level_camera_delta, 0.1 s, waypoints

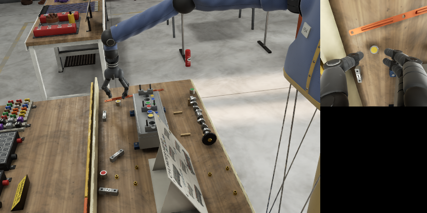R -304 1004 1782, -1 100 0, 100 1 -2, 55, tips 0 -40 177, 15 38 179, -15 38 179. Base. Camera 1081, -3 52 85, 100 5 0

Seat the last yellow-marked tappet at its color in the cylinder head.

R500505500500498499497t500503500i500497500m500497500 B500500500
